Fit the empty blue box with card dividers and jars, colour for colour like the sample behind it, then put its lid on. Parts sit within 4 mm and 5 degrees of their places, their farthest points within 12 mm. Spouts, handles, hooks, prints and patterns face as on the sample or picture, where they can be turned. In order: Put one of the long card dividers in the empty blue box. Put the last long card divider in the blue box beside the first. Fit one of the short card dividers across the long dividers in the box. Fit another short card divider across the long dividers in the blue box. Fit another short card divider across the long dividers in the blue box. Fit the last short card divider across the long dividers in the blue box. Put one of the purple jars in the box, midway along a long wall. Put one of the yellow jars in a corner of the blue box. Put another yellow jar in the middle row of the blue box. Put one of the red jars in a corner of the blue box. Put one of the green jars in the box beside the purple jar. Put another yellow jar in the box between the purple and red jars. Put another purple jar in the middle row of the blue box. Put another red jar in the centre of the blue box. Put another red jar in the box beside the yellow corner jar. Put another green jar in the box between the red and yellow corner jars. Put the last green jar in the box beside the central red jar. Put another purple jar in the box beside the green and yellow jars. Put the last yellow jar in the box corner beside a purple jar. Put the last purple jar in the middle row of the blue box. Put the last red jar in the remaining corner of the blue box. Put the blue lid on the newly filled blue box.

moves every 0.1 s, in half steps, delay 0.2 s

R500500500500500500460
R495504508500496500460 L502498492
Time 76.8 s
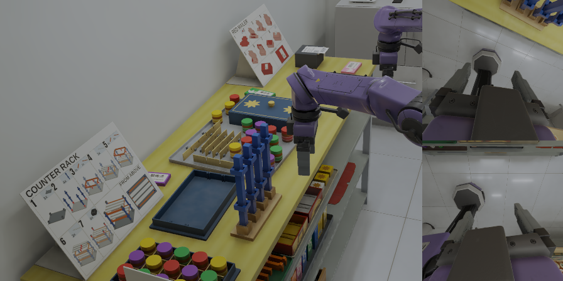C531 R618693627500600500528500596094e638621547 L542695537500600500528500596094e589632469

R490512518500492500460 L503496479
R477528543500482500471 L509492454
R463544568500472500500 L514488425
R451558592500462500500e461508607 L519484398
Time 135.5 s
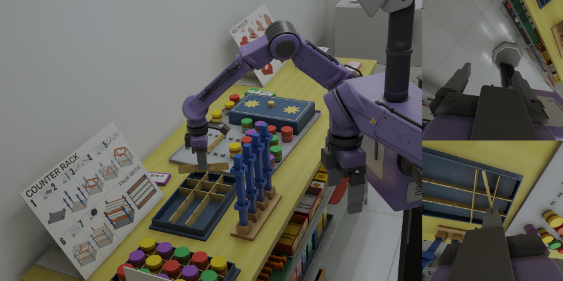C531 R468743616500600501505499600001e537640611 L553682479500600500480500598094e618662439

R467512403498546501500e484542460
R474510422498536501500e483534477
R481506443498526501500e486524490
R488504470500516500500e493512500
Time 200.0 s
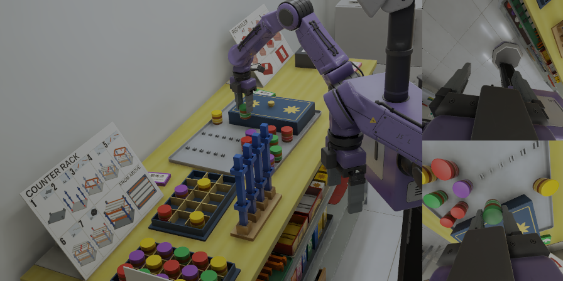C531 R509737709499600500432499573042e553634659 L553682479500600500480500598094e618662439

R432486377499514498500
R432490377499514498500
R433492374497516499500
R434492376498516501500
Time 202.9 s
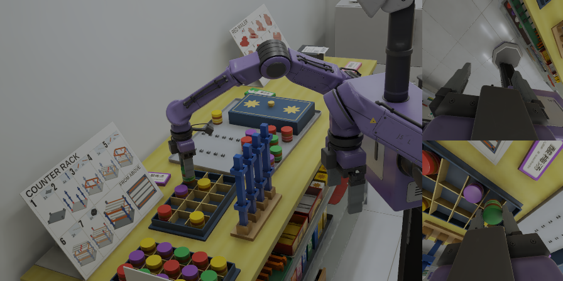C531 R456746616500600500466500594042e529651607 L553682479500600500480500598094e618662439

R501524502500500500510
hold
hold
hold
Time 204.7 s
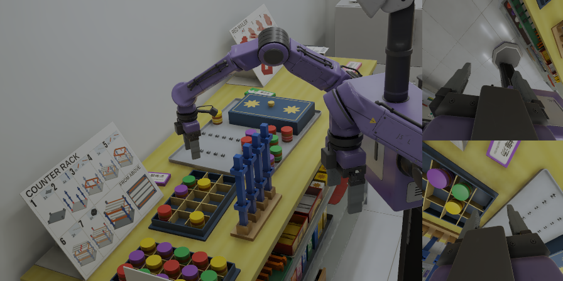C531 R461740641500600499466501594063e531644619 L553682479500600500480500598094e618662440

R530492642
R528496643503498501500
R528500643
R529506640e499520574
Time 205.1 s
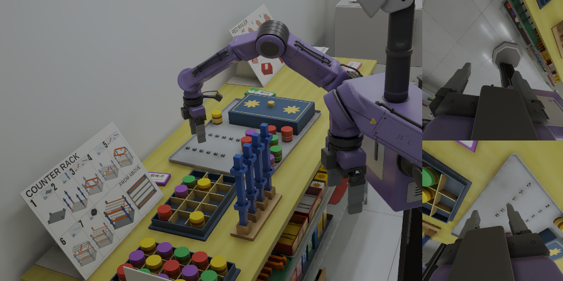C531 R466738664500600499466501594063e532643631 L553682479500600500480500598094e618662440

R529510640e498528577
R529516640500500500500e498536579
R529518640
R529520640
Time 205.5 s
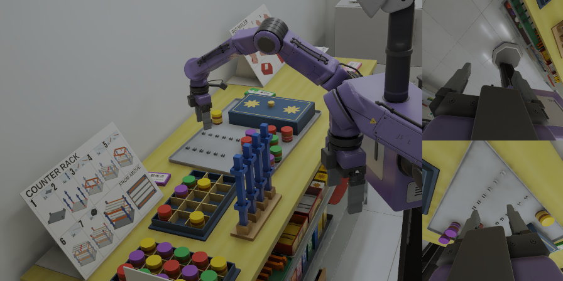C531 R471738687500600500465500593063e532646644 L553682479500600500480500598094e618662440

R529518640
R528518638502498499500
R527518634
R525518626
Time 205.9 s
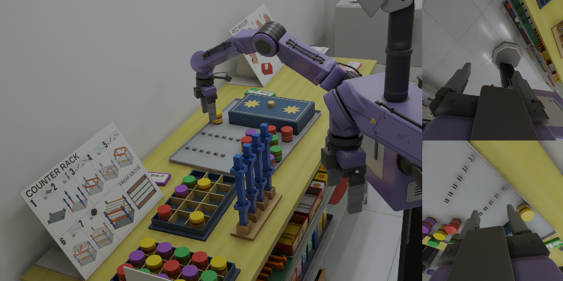C531 R475741710500600499465501593063e533654658 L553682479500600500480500598094e618662439

R520514603
R515508573501500502500
R509504541
hold
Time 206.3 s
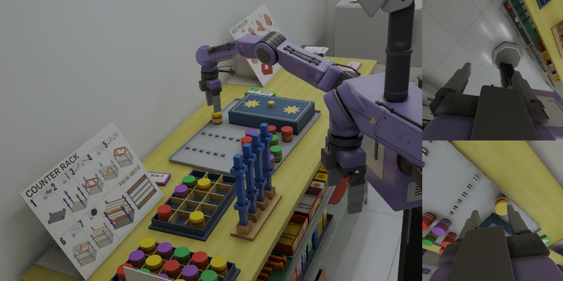C531 R480744731501600499464501593063e535667672 L553682479500600500480500598094e618662439

hold
hold
hold
hold
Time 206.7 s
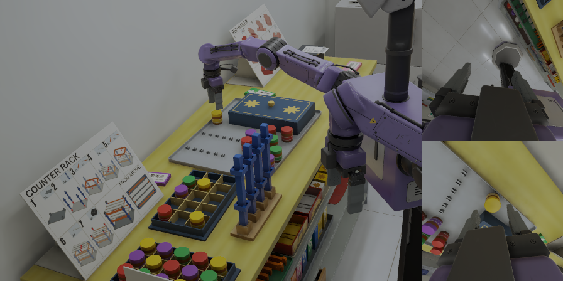C531 R481745736500600500464500593063e536672675 L553682479500600500480500598094e618662439

hold
hold
R499498498
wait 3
R499510498
R497520499
R497540499
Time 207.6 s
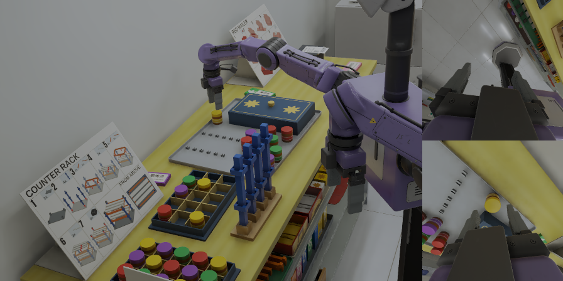C531 R481745736500600500464500593063e536672675 L553682479500600500480500598094e618662439

R498552501
R500554500
R500544500
R500528500
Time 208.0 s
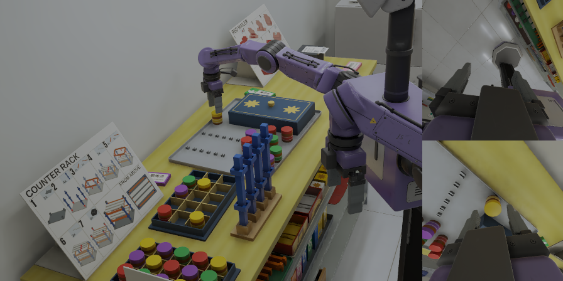C531 R480750736500600500464500593063e535675675 L553682479500600500480500598094e618662439

R500516500
hold
hold
hold
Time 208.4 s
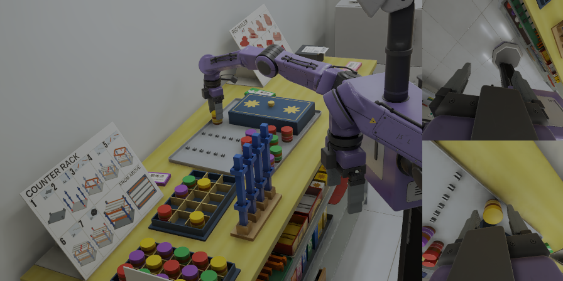C531 R480756736500600500464500593063e535679676 L553682479500600500480500598094e618662439

R500500500500500500460
R502500499500500500460
R502500499500500500460
R502500499500500500490
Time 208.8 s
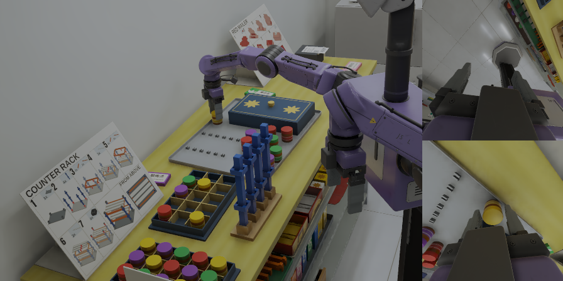C531 R480756736500600500464500593042e535679676 L553682479500600500480500598094e618662439

R500500500500500500490
R500500500500500500490
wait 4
R500486500
R499470498
R496440490
R494420475500498500500
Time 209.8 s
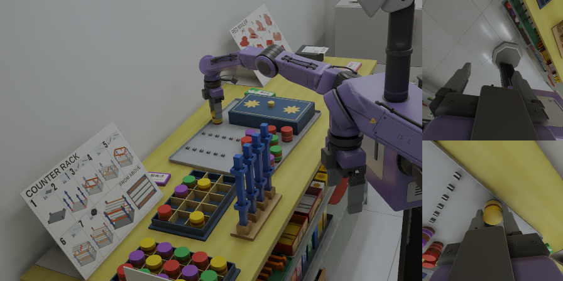C531 R481756736500600500464500593042e535679676 L553682479500600500480500598094e618662439

R484422437e492410453
R478440401
R473460373500498500500
R470472361
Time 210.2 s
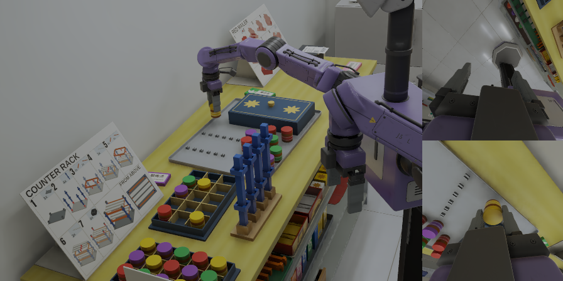C531 R479746732500600500463500593042e535669673 L553682480500600500480500598094e618662439

R468478359499496498500
R467482358
R467484358499496498500
R466484356e491462411
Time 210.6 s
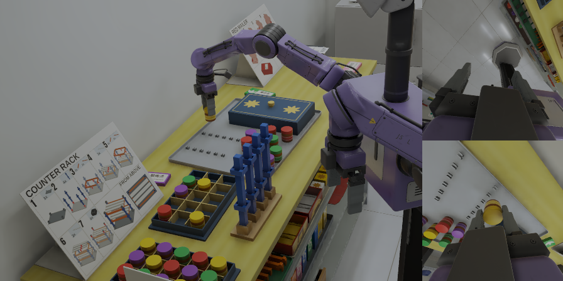C531 R474740711500600501462499593042e533654659 L552682479500600500480500598094e618662439

R466484356500498500500
R466484356500496500500
R465484357
R466488359
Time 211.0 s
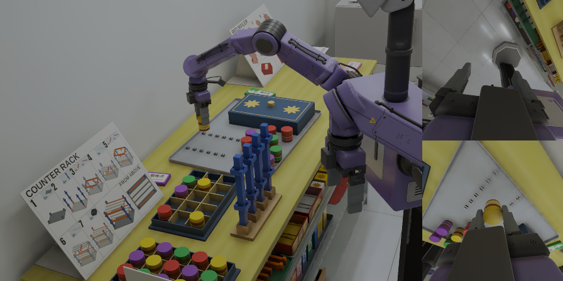C531 R468738688500600501461500592042e531647645 L553682479500600500480500598094e618662439

R467492358497498499500
R467498358497496499500e497502427
R466502356
R465506357500496500500
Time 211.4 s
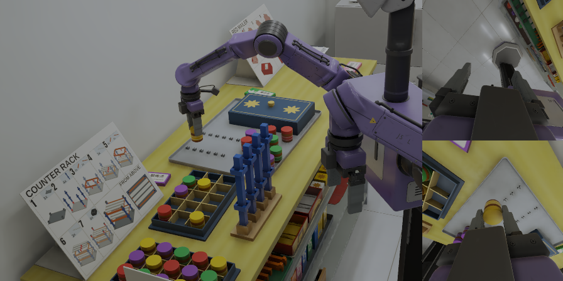C531 R462735664500600501459499591042e531644632 L553682479500600500480500598094e618662439

R465508357
R466510359
R467510358498498501500
R467508358498496501500
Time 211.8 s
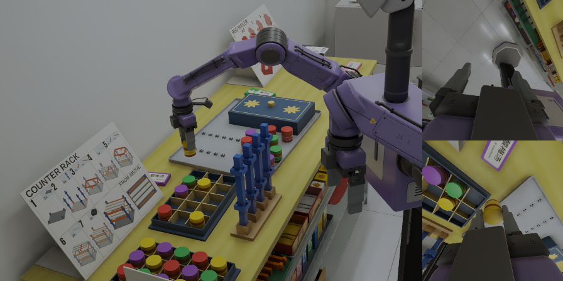C531 R456736641500600501457500590042e530646620 L553682479500600500480500598094e618662440

R467508358
R466508359500496500500
R467508360e484556449
R468508369e485562453
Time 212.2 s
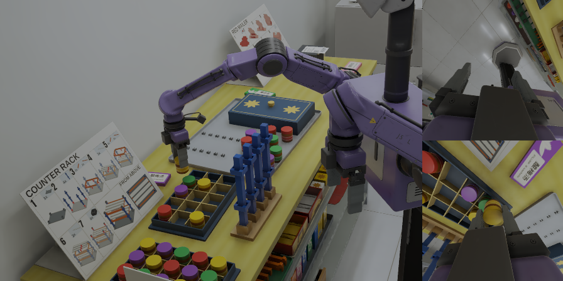C531 R451738618500600500456500590042e528651611 L553682479500600500480500598094e618662440

R475506396498498501500
R482504426
R492502460
R497500483
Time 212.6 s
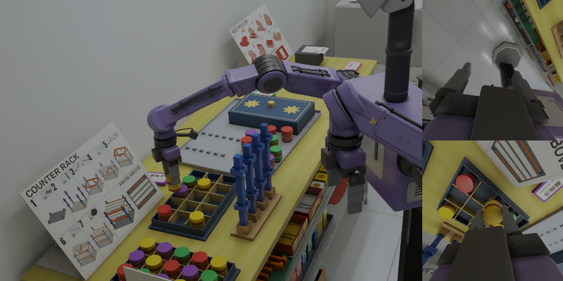C531 R445739596500600501455499589042e525661603 L552682479500600500480500598094e618662440

hold
hold
hold
R500512500
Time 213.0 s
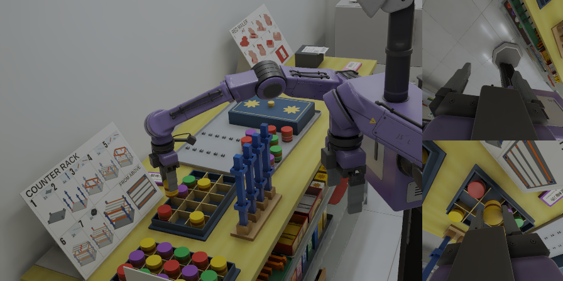C531 R444740591500600500454500589042e525663602 L553682479500600500480500598094e618662439

R500526500
R500552500
R500568500
R500572500
R500560500
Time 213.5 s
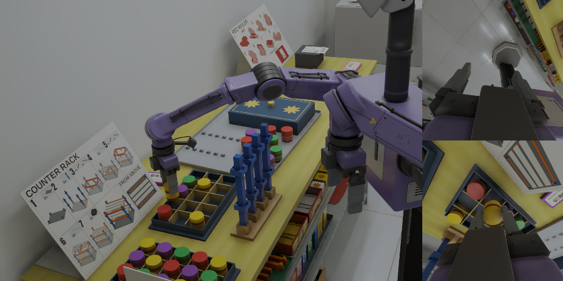C531 R444743591500600500454500589042e524665602 L553682479500600500480500598094e618662439

R500540500
R502524499500500500514
hold
hold
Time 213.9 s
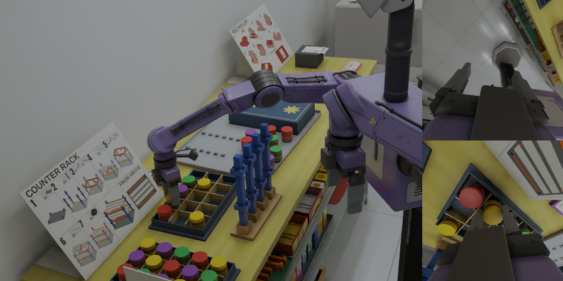C531 R444754591500600500454500589042e522670602 L552682479500600500480500598094e618662439

hold
hold
hold
R501488502
R501472502
